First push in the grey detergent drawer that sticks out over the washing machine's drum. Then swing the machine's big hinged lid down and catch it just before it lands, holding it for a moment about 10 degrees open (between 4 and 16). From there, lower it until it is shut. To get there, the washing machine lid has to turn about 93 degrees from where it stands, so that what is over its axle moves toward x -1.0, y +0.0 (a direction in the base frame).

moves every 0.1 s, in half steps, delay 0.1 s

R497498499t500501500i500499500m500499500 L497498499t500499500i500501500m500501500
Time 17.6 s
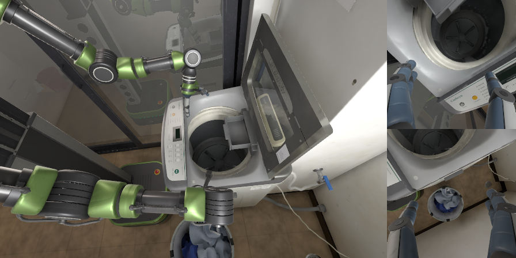C558 R489673280515598516595490471126t500425646i512574647m488574647e413598270 L478673392515599500438510422126t500575645i512426647m488426647e396603390

R500496500502500499500t500509500i500491500m500491500 L499498498499498498500t500495500i500505500m500505500
R502492499505502497500t500512500i500488500m500488500 L501498495499496498500i500505500m500505500
R509484499514504492500t500511500i500489500m500489500 L506496487497490495500t500495500i500505500m500505500
R517478497522508487500t500510499i500490499m500490499 L513494478495484491500t500497501i500502501m500502501
R523470495529510482500t500511500i500489500m500489500 L519492470494478487500t500488503i500509502m500509502
R529464494537512480500t500511500i500489500m500489500 L527490463492472484500t500496501i500503501m500503501
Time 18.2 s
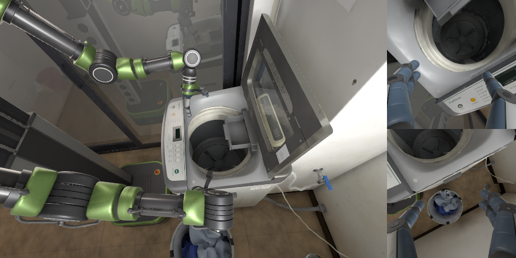C558 R491671280518596521594489469104t500439646i512560647m488560647e412598268 L479673390517599500441510419120t500569646i512432647m488432647e395603389

R532462495540512478500t500504500i500499500m500499500 L531488458491466482500t500491501i500507501m500507501
R534460494542514477500t500509500i500493500m500493500 L531488455490464480500t500505498i500496499m500496499
R535458495543514474500t500503500i500497500m500497500 L532488453489462481500i500496498m500496498
R535458495543514474500t500504500i500496500m500496500 L532486453489462481500t500507498
R535458495543514474500t500506500i500496500m500496500 L532488453489464481500i500498499m500498499
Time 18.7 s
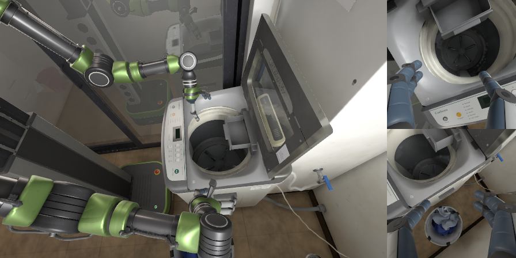C558 R498664280534584543589485458081t500451646i512549647m488549647e410599263 L485671382528596499462511408113t500565646i512435648m488435648e390605387

R535458495543514474500t500517498i500487499m500487499 L533488454490464480500
R535458495543514474500t500504500i500497500m500497500 L534488451489464478500
R535460495543514474500t500495500i500502500m500502500 L533488454489462478500
R534460498544514476500 L532488453489462478500
R534460498544514476500i500503500m500503500 L533488454490462480500
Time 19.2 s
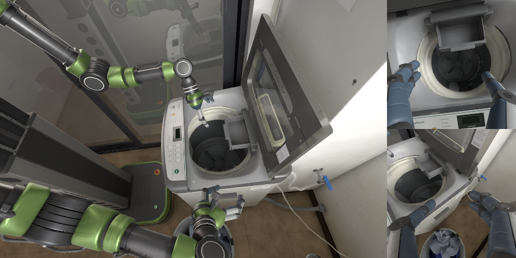C558 R506656279552561560582485445067t500459646i512543647m488543647e410599258 L492669373540591502487507401118t500568645i512433647m488433647e386607384

R534460498542514477500 L530488456490466480500
R531464497538514477500 L527490460491470482500
R527468498531512481500 L521492469493476485500
R518478499524508485500 L514494477494482490500
R509484499 L509496488
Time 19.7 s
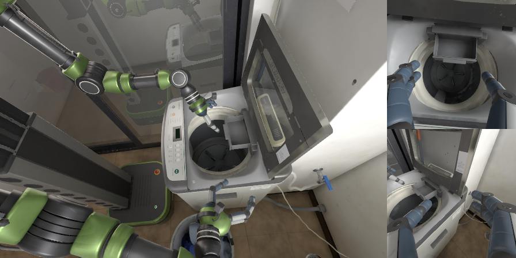C558 R513648279565535568575489434076t500453646i512546647m488546647e412596255 L499667364550586507510502401118t500568645i512433647m488433647e383608381

R503490501
R498494501503502498500 L499498498499498498500
hold
R497498502
hold
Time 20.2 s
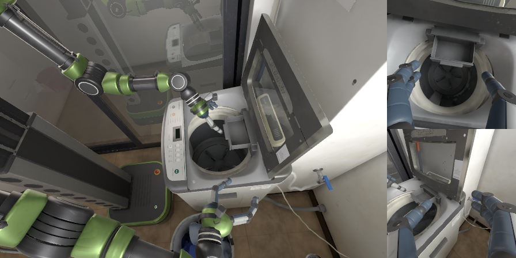C558 R514646279568528568573491432076t500453646i512546647m488546647e414595254 L500666363552585508515500401118t500568645i512433647m488433647e382609380

hold
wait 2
R495496503 L497498502
hold
R495496503
hold
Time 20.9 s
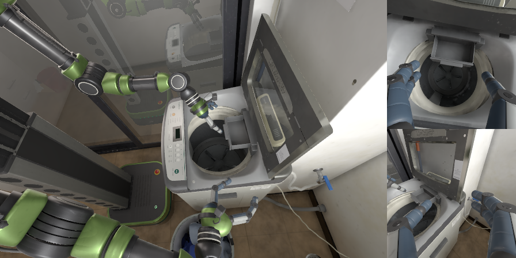C558 R514646279568527568573491432076t500453646i512546647m488546647e413596254 L500666363552585508515500401118t500568645i512433647m488433647e382609380

hold
R497496502
L498500501
Re500508500 L498506501e504506500
Re497518502 L498514501e504514500
Re495530503 L498522501e504524500
R498496501e490538503 L498526501e504530500
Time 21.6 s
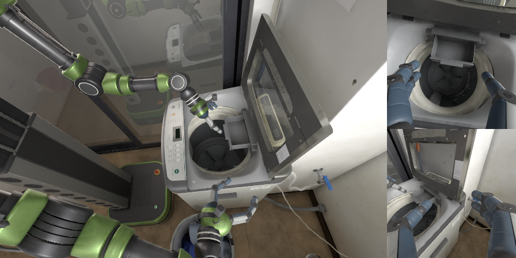C558 R514646279568527568573491432076t500453646i512546647m488546647e412597255 L500667363552585508515500401118t500568645i512433647m488433647e382609380

Re490544503 L498532501e504536500
Re489550505 L497538502e504540500
Re489554505 L497544502e504546500
Re490558503 L497550502e504550500
R497496502e490560503 L498554501e504554500
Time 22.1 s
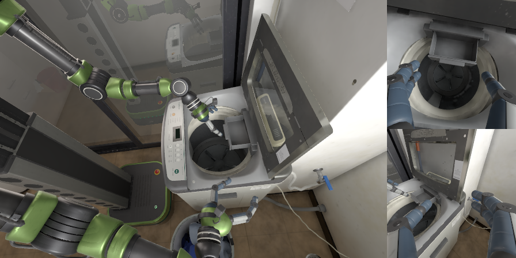C558 R514646279568528568572491432076t500453646i512546647m488546647e410606255 L500674363552585508515500401118t500568645i512433647m488433647e382617380

Re492562502 L498556501e504554500
Re495560503 L498558501e504556500
Re497558502 L498558501e504556500
Re498558501 L498558501e504556500
Re500558500 L498556501e504556500
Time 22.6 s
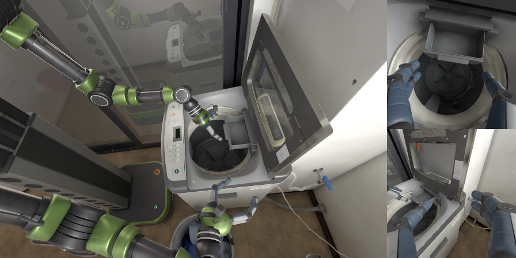C558 R514646279568528568573491432076t500453646i512546647m488546647e407619256 L500686363552585508515500401118t500568645i512433647m488433647e382627380

Re502556499 L498554501e504556500
Re504556500 L498552501e503556501
Re504552500 L498548501e502554499
Re506546499 L497544499e502550499
R498498501e506538499 L497538499e502542499
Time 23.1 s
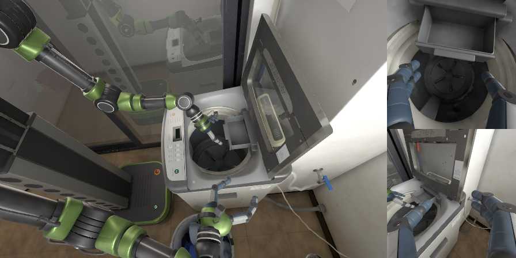C558 R514646279568528568573491432076t500453646i512546647m488546647e407630256 L500697363552585508515500401118t500568645i512433647m488433647e382639380

Re506530499 L497532499e503534501
R497500502 L498524501e504526500
R497500502 L498518501e504518500
hold
hold
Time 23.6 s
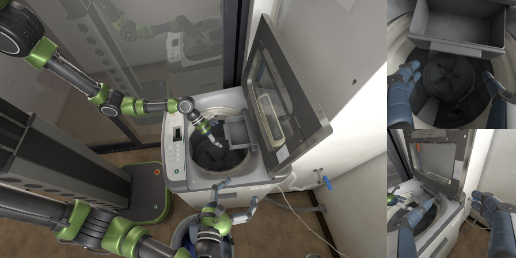C558 R514646279568528568573491432076t500453646i512546647m488546647e407637256 L500703363552585508515500401118t500568645i512433647m488433647e382646380

hold
hold
R503494501 L508500502
R508488502 L520500502
R520476502 L537498503
R533464504 L551498504
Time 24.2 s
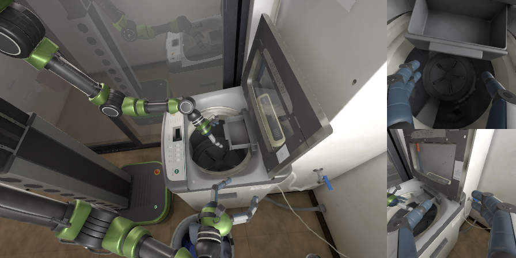C558 R515645279568527568573491432076t500453646i512546647m488546647e408637256 L501704363552585508515500401118t500568645i512433647m488433647e383646380

R549450503 L564498506502500499500
R560440506 L571498506
R568430508 L579498506
R572426510 L583496506
R576424513 L580496505
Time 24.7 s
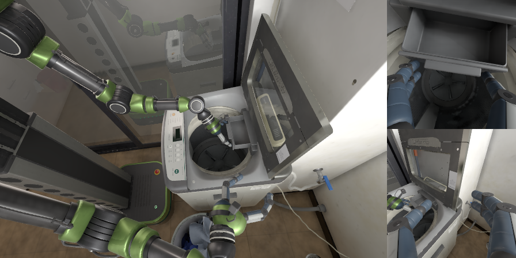C558 R524636280568527568573491432076t500453646i512546647m488546647e417630255 L514704364553585508515500401118t500568645i512433647m488433647e396640380

R578426513 L571496506
R579426518500500500500 L557496505
R579428522 L543496505
R577434526 L530496503
R577440531 L523496503
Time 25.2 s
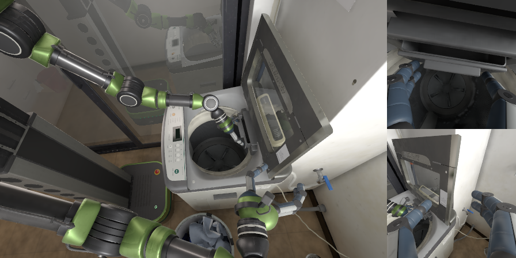C558 R540622283567527569573491432076t500453646i512546647m488546647e432616254 L527704364553585508515501401118t500568645i512433647m488433647e413629380

R567450534 L518498503
R557462533 L518498503500498500500
R541476529 L519496505
R530486522 L518498503
hold
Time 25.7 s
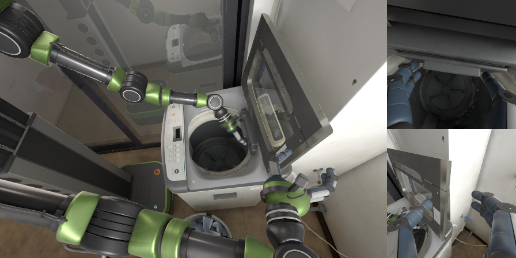C558 R553613288567527569573491432076t500453646i512546647m488546647e444599255 L530704365552585508514500401119t500568645i512432646m488433647e419623380

Li500502501
hold
Lt500500501i500503501
hold
hold
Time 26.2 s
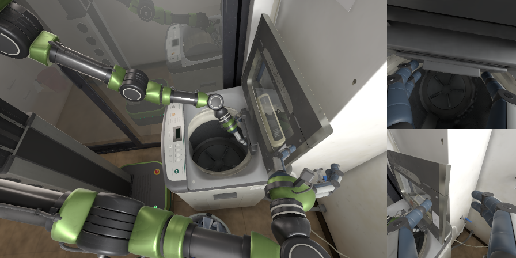C558 R555612290567527569573491432076t500453646i512546647m488546647e446595256 L530704364551585507514500401119t500568645i512431646m488433647e421622380

Li500505502
R501500502
R504502502 Li500506502
R505504501 Lt500499500
Li500507502
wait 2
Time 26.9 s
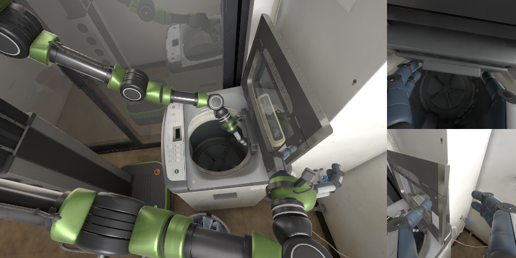C558 R555612290568527569573491432076t500453646i512546647m488546647e446594256 L530704365551586508514500401120t500569645i512431646m488433647e421622380

Li500508503
Lt500498501
Li500509503
R505502504t500505500i500495500m500495500 L515492505t500504501i500502503m500494500
R512502512 L505490504t500506501i500501503m500493500
R518504526 L489486502501498497500t500507500i500499502
R525506546498502501500t500505500i500496500m500496500 L462478499500498500500t500507498i500498501
R523504561500504500500t500501500i500499500m500499500 L430464496498500501500t500505498i500497499
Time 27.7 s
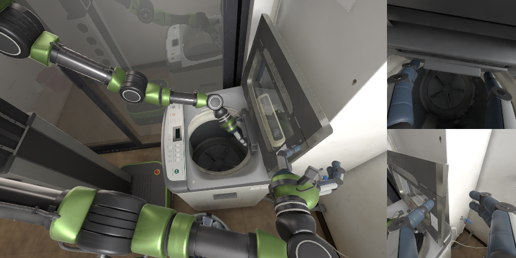C558 R558613292567527569573491432067t500457646i512541647m488541647e447591256 L530703365552585508514501401126t500574646i512431649m488426646e419624380

R515500571499506498500 L396448495498502504500i500497499
R501496572499506498500 L380430495499502505500t500499500i500497498
R490496569 L377418497499502505500i500497498
R482498560499502498500 L381412497500502507500
R475498543498498497500 L387410498500504507500
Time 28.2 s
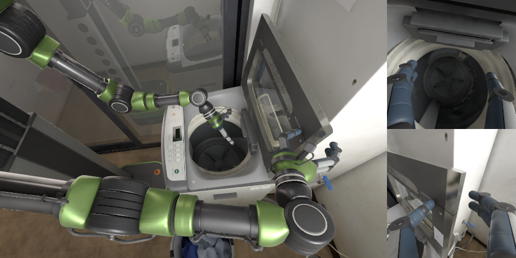C558 R561613305569528566571490430065t500458646i512540647m488540647e449591263 L511692364550587506513500401126t500576645i512427647m488426646e397640380

R467498527498496492500 L393408497500504507500
R460498510497494490500 L390408496498504508500
R453496500495492489500 L389408497498504508500
R449496496494490487500 L384410498
R445498494493488485500i500497500 L381412497500504507500
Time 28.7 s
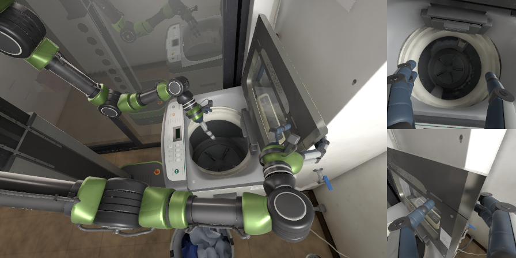C558 R555614308569526568572485433067t500458646i512543647m488541647e443602265 L491674363546589504511499401126t500575645i512426646m488426646e380647381

R442500493494488483500 L379418496500504507500
R439502492493488481500i500496500 L377426497498504508500
R434506491492486479500 L372434498498504508500
R430508489491484477500 L371444496498504508500
R424508487492480475500i500496500 L376454496
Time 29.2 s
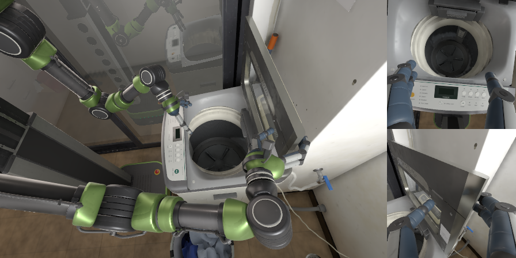C558 R544614307566521573575473440066t500458646i512542647m488541647e436613264 L467659362542590503508499400126t500575645i512426646m488426646e367650381

R423510486492476472500 L390466496500502507500
R423514488491470470500i500498500 L414476496499502505500
R424520487489470467500i500501500 L441486499
R423530488485476464500i500502500 L465494500
R420540488480484463500
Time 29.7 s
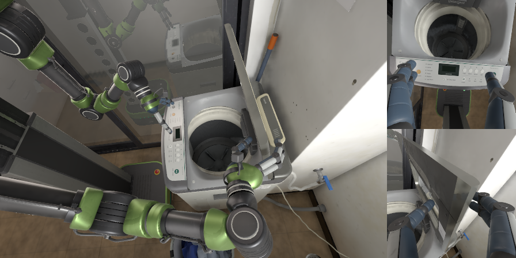C558 R529617304556514582577455455065t500458646i512539647m488541647e429621263 L449654361540592501507498400126t500575645i512426646m488426646e355651382

R417550487478490464500
R421556485478492464500t500502500 L496498500
R425566485477494465500t500503500
R434572484478494467500
R441578484479490469500t500505500
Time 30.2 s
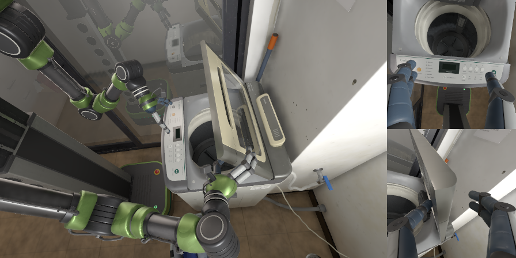C558 R513628302553512584566432469068t500455646i512540647m488541647e416633263 L448653361539592501507498400126t500575645i512426646m488426646e353651382

R450582486478484471500
R456586489477476474500t500506500
R464590494476470475500t500507500
R467592496476468475500
R471592499475468473500t500508500
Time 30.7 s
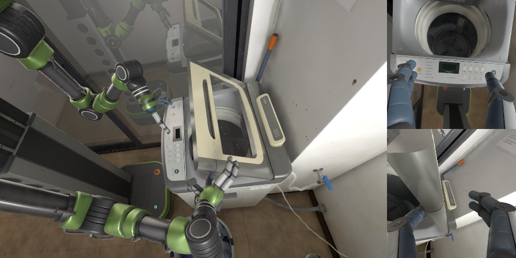C558 R503645299543516589555417488069t500455646i512540647m488541647e406639263 L448653361539592501507498400126t500575645i512426646m488426646e353651382

R474592499473470472500t500509500
R475588501473472472500t500510499
R478582502475474471500
R479574501476478472500t500511499
R486566499477480474500t500511499
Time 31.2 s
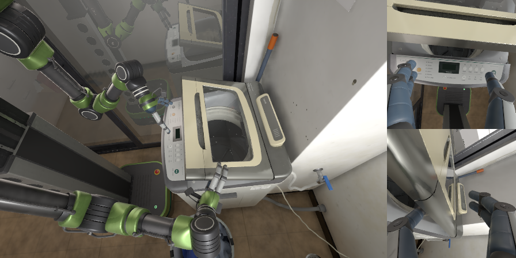C558 R497663300528524593539409512068t500455645i512540647m488541647e404640264 L448653361539592501507498400126t500575645i512426646m488426646e353651382

R490556499478484476500t500511499
R493546500482486478500t500512499
R495536499484488482500
R497526499486492485500
R499516498489494490500
